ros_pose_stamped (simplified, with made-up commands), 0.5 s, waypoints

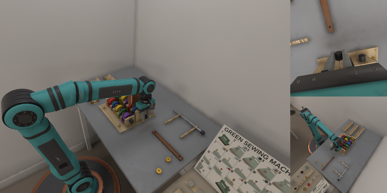R 487 130 78, 3 -9 -100, -92 -39 0, 22. Camera 246 -585 811, 24 76 -61, 96 -26 6
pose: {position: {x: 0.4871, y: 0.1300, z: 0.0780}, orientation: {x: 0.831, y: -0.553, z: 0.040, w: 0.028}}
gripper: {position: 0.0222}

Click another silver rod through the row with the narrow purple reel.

pose: {position: {x: 0.4715, y: 0.1674, z: 0.0788}, orientation: {x: 0.832, y: -0.553, z: 0.036, w: 0.026}}
gripper: {position: 0.0125}
